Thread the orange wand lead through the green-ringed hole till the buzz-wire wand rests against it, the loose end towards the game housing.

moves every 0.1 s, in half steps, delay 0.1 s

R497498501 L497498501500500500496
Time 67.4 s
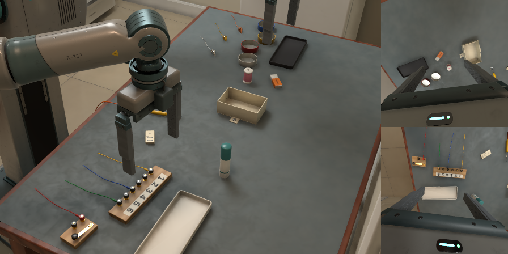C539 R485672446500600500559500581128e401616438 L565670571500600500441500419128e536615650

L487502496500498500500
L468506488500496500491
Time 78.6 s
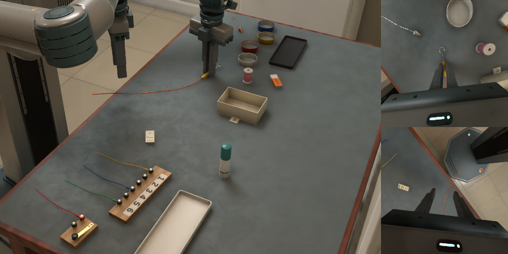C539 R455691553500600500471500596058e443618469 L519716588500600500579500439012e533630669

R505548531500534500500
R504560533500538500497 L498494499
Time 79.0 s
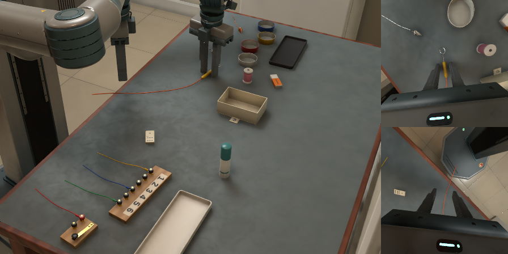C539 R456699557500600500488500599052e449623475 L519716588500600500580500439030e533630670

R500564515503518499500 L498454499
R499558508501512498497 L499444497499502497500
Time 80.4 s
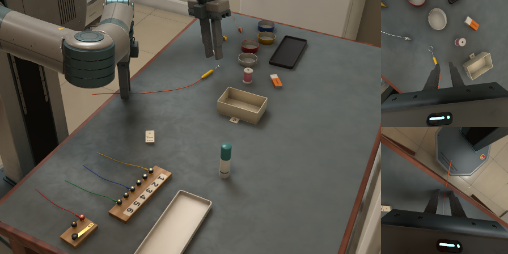C539 R456717560500600500499500600031e451635477 L522698583515597481567476430030e529626678

hold
R497502501500500500497
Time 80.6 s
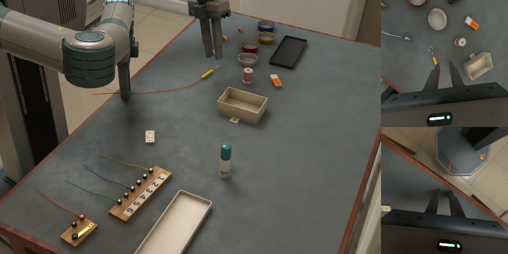C539 R456717560500600500499500600028e451635477 L522698583515597481567476430030e529626679

hold
R498502499500500500497
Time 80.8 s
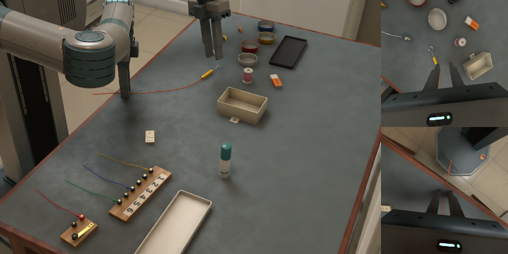C539 R456717560500600500499500600025e451635477 L522698583515597481567476430030e529626679

hold
R498502499500500500497
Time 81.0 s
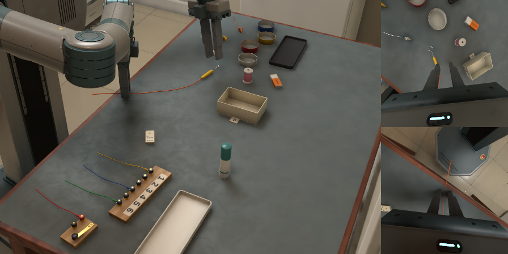C539 R456717560500600500499500600022e451635477 L522698583515597481567476430030e529626679

hold
R498502499500500500497
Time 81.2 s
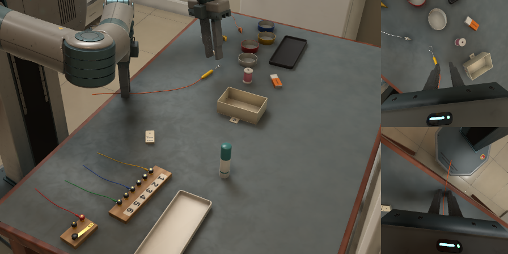C539 R456717560500600500499500600019e451635477 L522698583515597481567476430030e529626678

hold
R498502499500500500497
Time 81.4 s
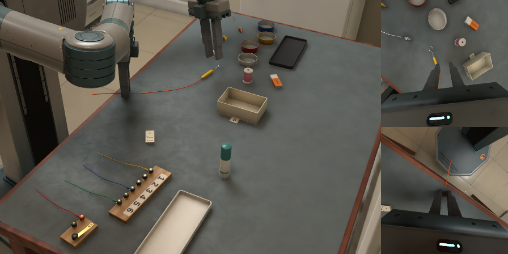C539 R456717560500600500499500600017e451635477 L522698583515597481567476430030e529626678

hold
R498502499500500500497
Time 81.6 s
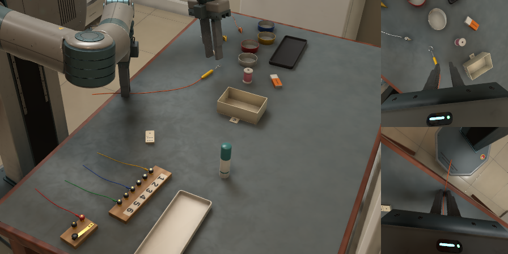C539 R456717560500600500499500600014e451635477 L522698583515597481567476430030e529626678

hold
R498502499500500500497
